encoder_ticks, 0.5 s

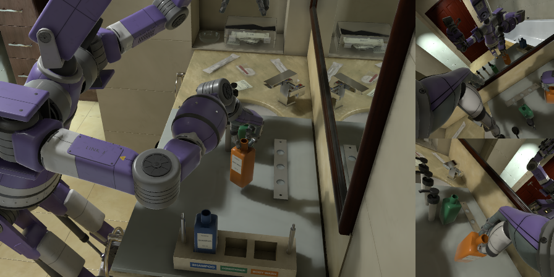R joints 109 14 -80 95 56 -72 46, 531 107 195, 0 0 -100, 81 58 0, 16, tips 14 28 124, 24 58 126, 6 59 125, -10 41 60. L joints 124 56 -38 92 73 -115 24, 493 343 486, 0 0 -100, -100 0 0, 96, tips 15 12 123, 21 -106 124, 4 -106 125, -13 -107 122. Torso joints 412. Base. Camera 570 -843 921, -12 79 -60, 99 15 0
3285,2211,1138,3134,2684,1231,2576,16,14,28,124,24,58,126,6,59,125,-10,41,60,3458,2687,1614,3094,2875,742,2324,96,15,12,123,21,-106,124,4,-106,125,-13,-107,122,412,0,0,2048

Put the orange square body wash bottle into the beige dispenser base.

3301,2398,1214,3181,2867,1307,2263,0,17,45,119,22,48,123,6,52,122,-10,42,57,3455,2688,1614,3095,2876,743,2325,96,15,12,123,21,-106,124,4,-106,125,-13,-107,122,413,0,0,2048
